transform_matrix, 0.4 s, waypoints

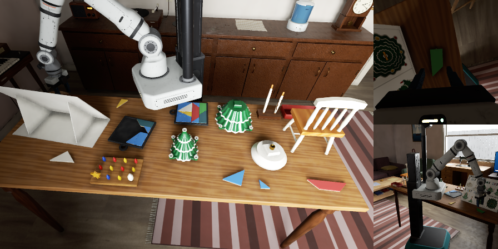R 573 -130 70, 3 0 -100, -63 -77 -2, 55. Base. Camera 324 980 774, -29 -64 -71, -92 39 2
matrix: 0.773 -0.634 0.030 0.573 -0.634 -0.773 -0.003 -0.130 0.025 -0.016 -1.000 0.070; gripper: 0.055
base: 0.000 0.000 0.000

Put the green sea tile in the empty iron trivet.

matrix: 0.757 -0.653 -0.001 0.577 -0.653 -0.757 -0.001 -0.139 0.000 0.001 -1.000 0.020
